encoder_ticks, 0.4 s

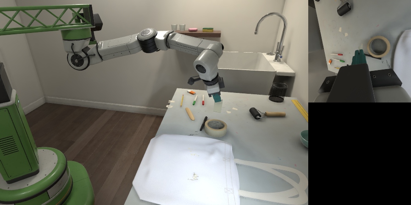R joints 30 105 114 47 -87 -81 -36, 814 -510 908, 50 9 -86, -54 -74 -39, 1. Torso joints 267. Camera 152 -1112 1327, 43 78 -45, 87 -49 -3
2393,3244,3340,2579,1061,1125,1637,1,267

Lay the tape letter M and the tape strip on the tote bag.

2394,3257,3321,2668,1072,1111,1551,0,267
